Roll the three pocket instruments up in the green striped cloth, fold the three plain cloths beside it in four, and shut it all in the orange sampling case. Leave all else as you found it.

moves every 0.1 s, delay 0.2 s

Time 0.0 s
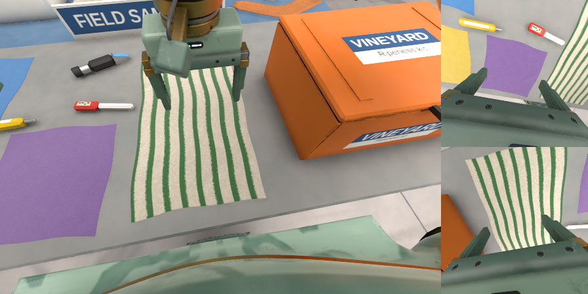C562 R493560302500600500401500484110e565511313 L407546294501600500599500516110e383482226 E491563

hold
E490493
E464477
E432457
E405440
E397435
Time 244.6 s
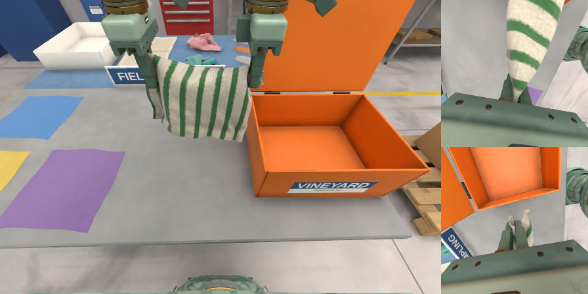C551 R519553334500600500500500400007e579496293 L465553334500600500500500400008e407508292 E500552

B500496500
B500496500
B500496500
B500496500
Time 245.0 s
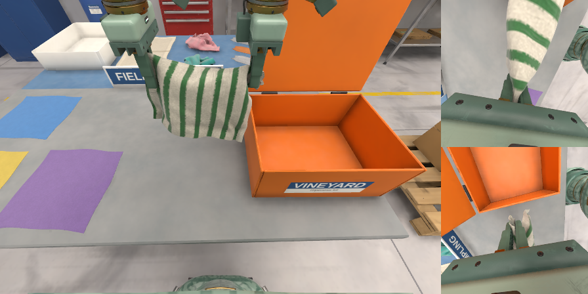C551 R519553334500600500500500400007e579496293 L465553334500600500500500400008e406508292 E500552

B500497500
B500497500
hold
B500498500
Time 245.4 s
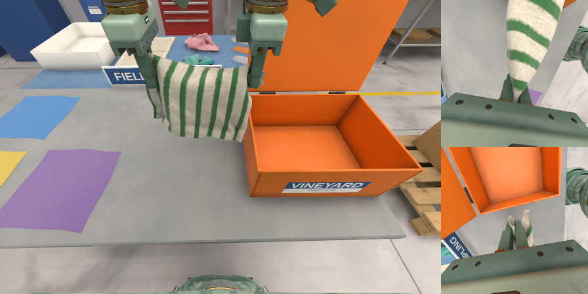C551 R519553334500600500500500400007e579496293 L465553334500600500500500400008e407508292 E500552

hold
B500499500
hold
B500499500
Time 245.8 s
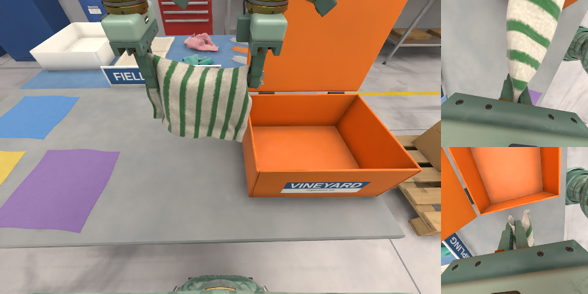C551 R519553334500600500500500400007e579496293 L465553334500600500500500400008e407508292 E500552

hold
hold
hold
B500499500
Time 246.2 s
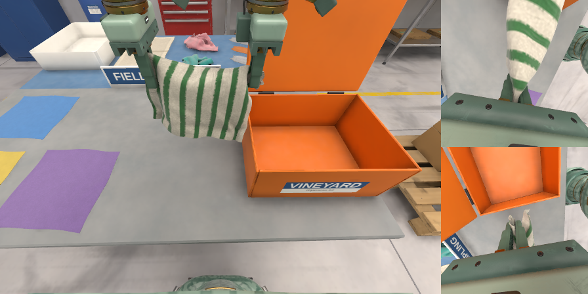C551 R519553334500600500500500400007e579496293 L465553334500600500500500400008e406508292 E500552

B500498500
B500497500
hold
B500497500
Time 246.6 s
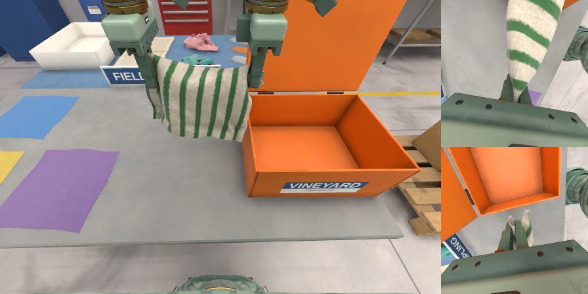C551 R519553334500600500500500400007e579496293 L465553334500600500500500400008e407508292 E500552

B500497500
B500496500
B500496500
B500496500
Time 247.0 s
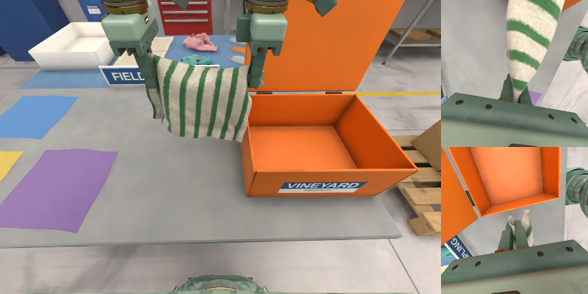C551 R519553334500600500500500400007e579496293 L465553334500600500500500400008e407508292 E500552

B500496500
B500496500
B500495500
B500495500
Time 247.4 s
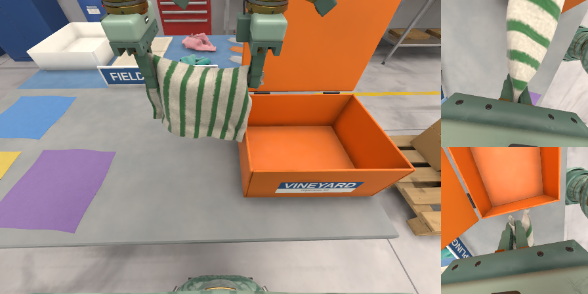C551 R519553334500600500500500400007e579496293 L465553334500600500500500400008e406508292 E500552

B500495500
B500495500
B500494500
B500494500
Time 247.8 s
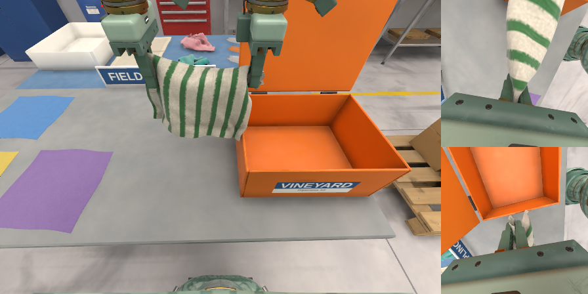C551 R519553334500600500500500400007e579496293 L465553334500600500500500400008e407508292 E500552

B500495500
B500495500
B500494500
B500494500
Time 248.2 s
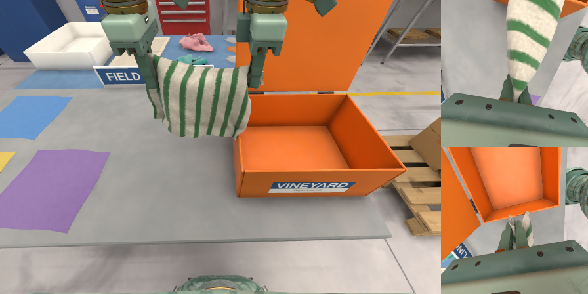C551 R519553334500600500500500400007e579496293 L465553334500600500500500400008e407508292 E500552

B500495500
B500495500
B500495500
B500495500
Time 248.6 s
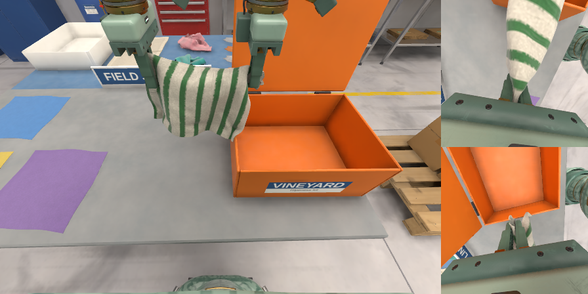C551 R519553334500600500500500400007e579496293 L465553334500600500500500400008e407508292 E500552

B500495500
B500495500
B500495500
B500496500
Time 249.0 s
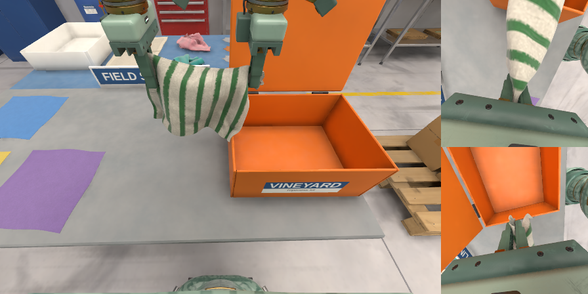C551 R519553334500600500500500400007e579496293 L465553334500600500500500400008e407508292 E500552

B500496500
B500496500
B500496500
B500497500
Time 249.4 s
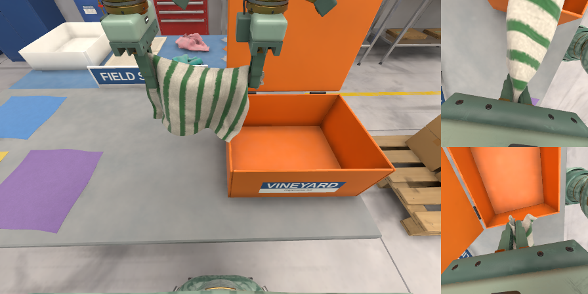C551 R519553334500600500500500400007e579496293 L465553334500600500500500400008e406508292 E500552

B500497500
hold
B500498500
hold
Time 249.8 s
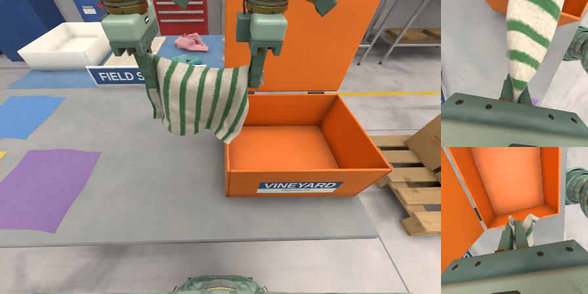C551 R519553334500600500500500400007e579496293 L465553334500600500500500400008e407508292 E500552

B500499500
hold
hold
B500499500
hold
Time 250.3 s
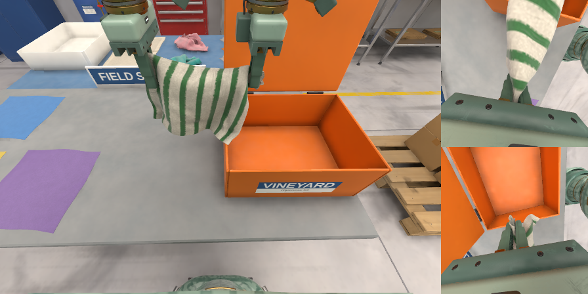C551 R519553334500600500500500400007e579496293 L465553334500600500500500400008e407508292 E500552

hold
B500499500
B500498500
B500498500
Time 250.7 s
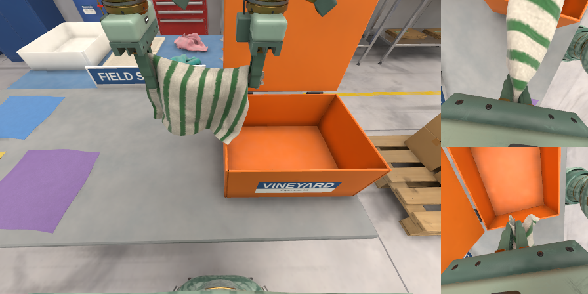C551 R519553334500600500500500400007e579496293 L465553334500600500500500400008e407508292 E500552

B500497499
B500497500
B500497500
B500497500
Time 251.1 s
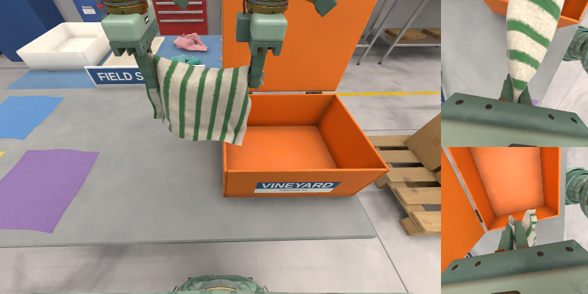C551 R519553334500600500500500400007e579496293 L465553334500600500500500400008e407508292 E500552

B500496500
B500496500
B500495500
B500495500
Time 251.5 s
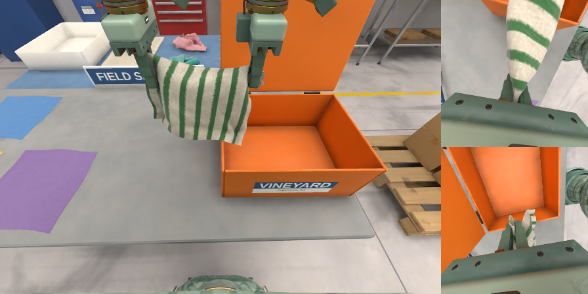C551 R519553334500600500500500400007e579496293 L465553334500600500500500400008e407508292 E500552

B500495500
B500495500
B500495500
B500495500
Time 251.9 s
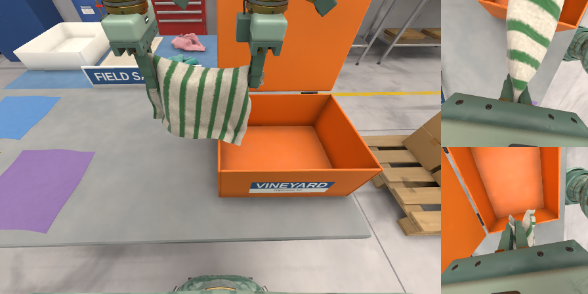C551 R519553334500600500500500400007e579496293 L465553334500600500500500400008e407508292 E500552

B500495500
B500494500
B500494500
B500494500
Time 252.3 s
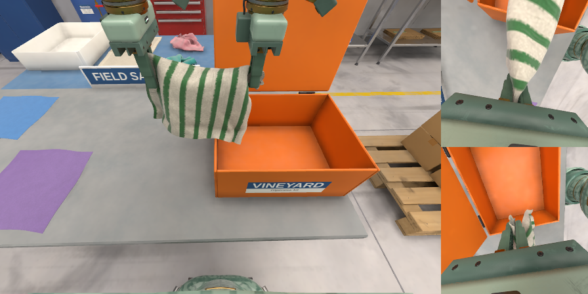C551 R519553334500600500500500400007e580496293 L465553334500600500500500400008e407508292 E500552

B500495500
B500495500
B500495500
B500495500
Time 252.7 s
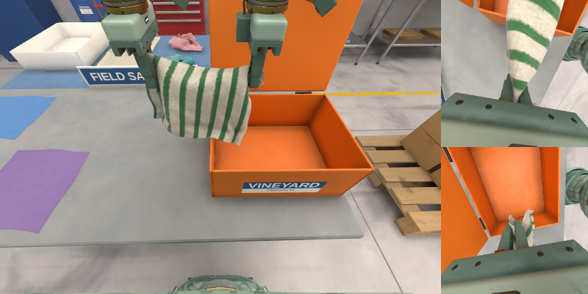C551 R519553334500600500500500400007e579496293 L465553334500600500500500400008e406508292 E500552

B500495500
B500494500
B500495500
B500495500
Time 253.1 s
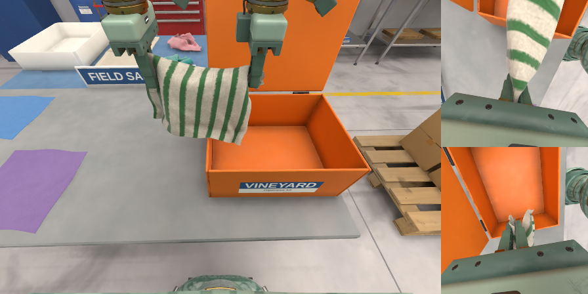C551 R519553334500600500500500400007e580496293 L465553334500600500500500400008e407508292 E500552

B500496499
B500496500
B500496500
B500496500
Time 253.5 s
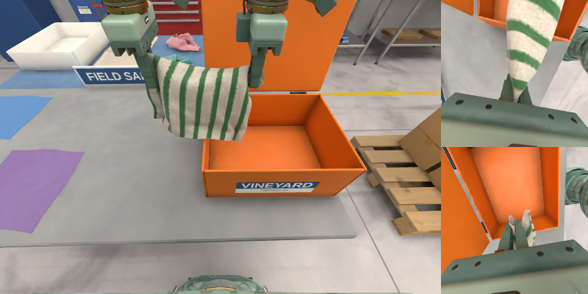C551 R519553334500600500500500400007e579496293 L465553334500600500500500400008e407508292 E500552

B500497500
B500497500
hold
B500498500
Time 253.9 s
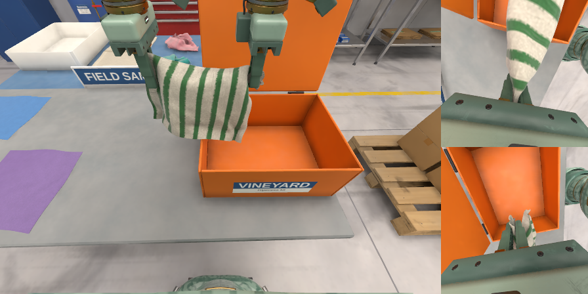C551 R519553334500600500500500400007e579496293 L465553334500600500500500400008e407508292 E500552

hold
B500498500
hold
hold
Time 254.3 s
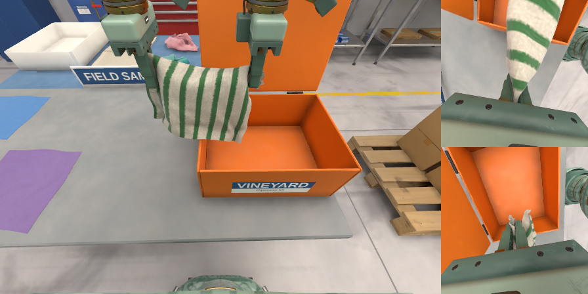C551 R519553334500600500500500400007e579496293 L465553334500600500500500400008e407508292 E500552

hold
hold
B500499500
hold
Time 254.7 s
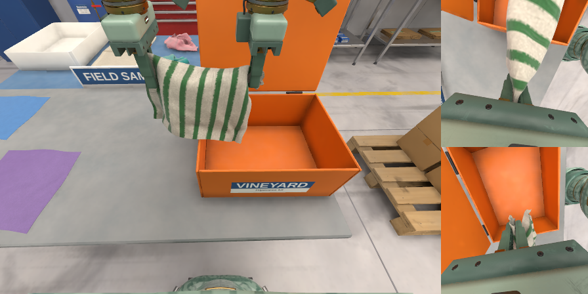C551 R519553334500600500500500400007e579496293 L465553334500600500500500400008e407508292 E500552

B500498500
hold
B500498500
B500497500
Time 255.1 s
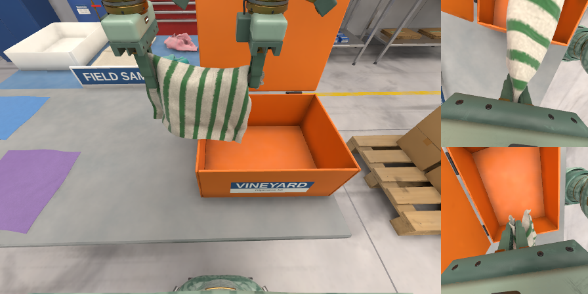C551 R519553334500600500500500400007e579496293 L465553334500600500500500400008e407508292 E500552

B500496500
B500496500
B500497500
B500496500
